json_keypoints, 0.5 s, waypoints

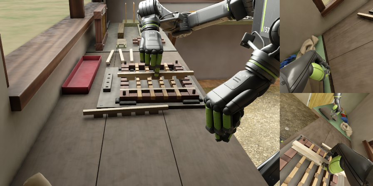R 458 -98 81, 1 0 -100, 17 99 0, 2, tips 15 35 124, 16 59 126, 6 45 63, -10 43 56, -22 42 50. L 444 357 85, -1 -1 -100, -100 -1 1, 0, tips 14 -38 123, 19 -49 125, 6 -44 68, -10 -41 60, -21 -40 55. Base. Camera 706 836 378, -19 -91 -36, -98 20 -1
{"right": {"points": [457.2, -98.2, 201.0, 455.9, -109.1, 81.0, 459.6, -87.5, 81.0], "thumb": [15.4, 35.1, 124.3], "index": [16.0, 59.0, 125.6], "middle": [6.5, 45.0, 63.1], "ring": [-9.9, 43.2, 55.7], "little": [-22.0, 42.2, 50.5]}, "left": {"points": [445.0, 358.4, 204.9, 433.7, 357.2, 85.0, 453.7, 357.3, 84.8], "thumb": [13.7, -38.2, 123.0], "index": [19.0, -48.9, 125.0], "middle": [6.2, -43.8, 68.5], "ring": [-9.9, -41.1, 60.3], "little": [-21.4, -40.2, 54.7]}, "base": [0.0, 0.0, 0.000]}

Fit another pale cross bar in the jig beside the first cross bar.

{"right": {"points": [445.5, -136.5, 179.7, 443.1, -146.1, 59.7, 446.7, -126.5, 59.7], "thumb": [16.2, 47.6, 120.4], "index": [17.7, 47.3, 121.4], "middle": [6.5, 45.1, 63.0], "ring": [-10.0, 43.4, 55.6], "little": [-21.5, 41.7, 50.9]}, "left": {"points": [443.0, 358.1, 205.1, 432.9, 357.5, 85.1, 452.9, 357.8, 85.1], "thumb": [14.6, -41.3, 122.2], "index": [18.5, -51.8, 124.9], "middle": [6.1, -43.8, 68.4], "ring": [-10.0, -41.2, 60.3], "little": [-20.6, -40.4, 55.4]}, "base": [0.0, -0.1, 0.000]}
